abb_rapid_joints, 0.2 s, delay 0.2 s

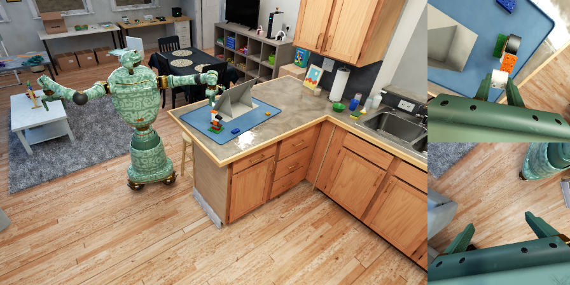R joints 111 13 68 114 25 129 2, 208 -567 180, 0 0 -100, 0 100 0, 110. L joints 121 70 -86 69 -157 154 -20, 467 554 209, -1 0 -100, 71 -70 0, 31. Torso joints 283. Base. Camera 2077 141 1098, -77 21 -60, 25 97 0
T_ROB_R: MoveAbsJ [110.7,13.3,67.9,113.7,25.2,129.4,2.2], vmax, fine, tool0;
T_ROB_R: g_MoveTo 110.0;
T_ROB_L: MoveAbsJ [120.6,69.7,-85.8,69.5,-156.7,154.1,-19.9], vmax, fine, tool0;
T_ROB_L: g_MoveTo 30.7;
Set_torso [283.2];
Set_base [0.0,0.0,0.0];

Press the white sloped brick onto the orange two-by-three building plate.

T_ROB_R: MoveAbsJ [110.9,13.3,67.8,113.8,25.2,129.3,2.2], vmax, fine, tool0;
T_ROB_L: MoveAbsJ [122.1,62.0,-91.8,57.7,-147.9,144.2,-20.9], vmax, fine, tool0;
T_ROB_L: g_MoveTo 0.3;
